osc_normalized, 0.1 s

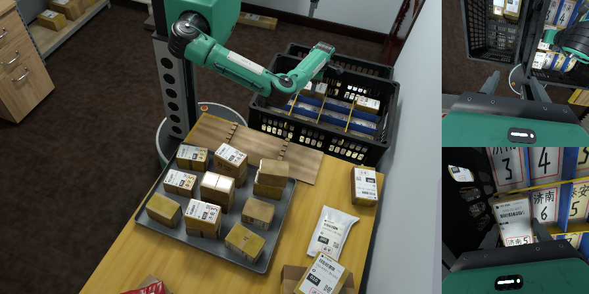R 553 125 756, 0 7 -100, 0 -100 -7, 72. L 450 274 1047, 0 0 -100, -1 -100 0, 68. Base. Camera 628 -1222 1916, -24 57 -79, 92 38 0

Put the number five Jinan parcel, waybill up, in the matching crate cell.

[0.000, 0.001, -0.040, 0.000, 0.000, 0.000, -0.24, 0.000, 0.000, 0.000, 0.000, 0.000, 0.000, -0.24, 0.000, 0.000, 0.000]
